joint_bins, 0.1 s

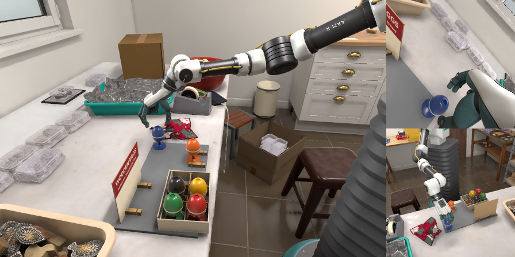R joints 19 52 57 49 -50 -1, 440 -687 120, -1 0 -100, 90 -43 -1, 59, tips 15 10 124, 24 84 125, 6 83 125, -10 40 66, -22 39 59. Torso joints 396. Base. Camera 759 5 546, -49 -70 -52, -81 58 -2

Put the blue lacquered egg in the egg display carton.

129 127 127 128 129 127 156 128 128 128 128 128 128 128 128 128 128 128 128 128 128 128 128 128 128 128
